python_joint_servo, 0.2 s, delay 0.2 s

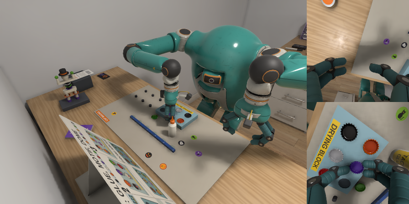R joints 111 38 -69 104 92 -95 54, 435 14 25, -1 1 -100, 81 59 0, 26, tips 0 -25 129, 12 18 130, -12 18 130. L joints 105 96 -60 118 -72 97 -27, 427 318 118, 0 0 -100, 24 -97 0, 48, tips 0 33 130, 12 -32 131, -12 -32 131. Torso joints 381. Base. Camera 880 442 557, -51 -63 -59, -75 66 -5
right.servo_j([1.944, 0.666, -1.196, 1.815, 1.597, -1.650, 0.939])
right.gripper.move(0.026)
right.move_thumb(0.000, -0.025, 0.129)
right.move_index(0.012, 0.018, 0.130)
right.move_middle(-0.012, 0.018, 0.130)
left.servo_j([1.837, 1.683, -1.051, 2.061, -1.254, 1.690, -0.470])
left.gripper.move(0.048)
left.move_thumb(0.000, 0.033, 0.130)
left.move_index(0.012, -0.032, 0.131)
left.move_middle(-0.012, -0.032, 0.131)
torso.move(0.381)
base.move(0.000, 0.000, 0.000)

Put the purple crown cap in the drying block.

right.servo_j([1.946, 0.666, -1.195, 1.814, 1.599, -1.652, 0.938])
right.gripper.move(0.052)
right.move_thumb(0.000, -0.038, 0.132)
right.move_index(0.012, 0.031, 0.130)
right.move_middle(-0.012, 0.031, 0.130)
left.move_thumb(0.000, 0.033, 0.131)
left.move_index(0.012, -0.032, 0.130)
left.move_middle(-0.012, -0.032, 0.130)
